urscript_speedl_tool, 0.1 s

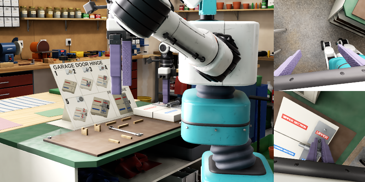R 142 370 1906, 0 100 0, 35 0 94, 12. L -38 154 999, 0 100 0, 16 0 99, 128. Base. Camera 437, 0 17 99, 100 0 0

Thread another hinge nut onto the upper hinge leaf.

speedl(in_tool([0.001, 0.000, 0.000, 0.01, -0.05, 2.25]), a=5) # right
rq_move(255) # right
speedl(in_tool([0.000, 0.000, 0.000, 0.00, 0.00, 0.00]), a=5) # left
rq_move(0) # left
set_base([0.000, 0.000, 0.00])
